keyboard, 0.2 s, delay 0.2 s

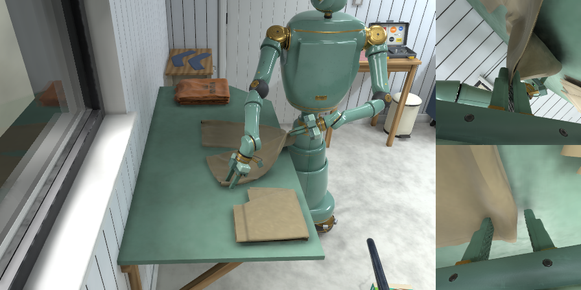R 55 1019 1243, -41 90 -15, 31 -2 -95, 44. L 351 894 1457, -94 33 -2, 21 54 -82, 3. Base. Camera 1039, 0 55 83, 100 0 0

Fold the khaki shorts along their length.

R> s1 L> x3
